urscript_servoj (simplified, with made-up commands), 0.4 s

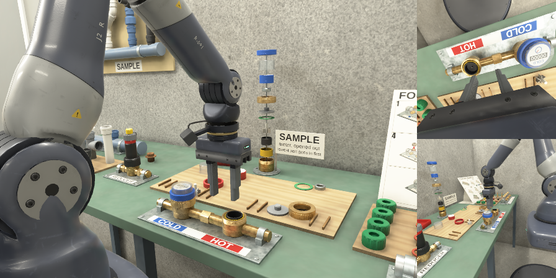R joints 7 27 107 0 46 -6, 415 -42 80, -1 -1 -100, 1 100 -1, 43. Torso joints 466. Base. Camera -89 -372 340, 79 57 -23, 58 -81 -4
servoj([0.1138, 0.4720, 1.8717, -0.0082, 0.8040, -0.1024])
rq_move(156)
set_torso([0.466])
set_base([0.000, 0.000, 0.0000])

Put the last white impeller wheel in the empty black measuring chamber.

servoj([-0.1304, 0.5980, 1.6889, -0.0028, 0.8618, 0.1380])
rq_move(205)
set_base([0.000, 0.000, -0.0001])
